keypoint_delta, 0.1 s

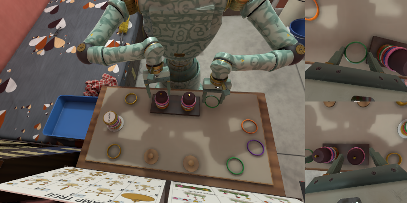R -49 646 382, 5 91 -42, -100 1 -10, 78. L 199 720 369, -4 96 -26, -99 -1 13, 68. Base. Camera 785, -11 88 47, 99 12 0

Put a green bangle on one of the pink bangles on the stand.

R469486469499501499499501501 L478459500504501503492500498 B500500500
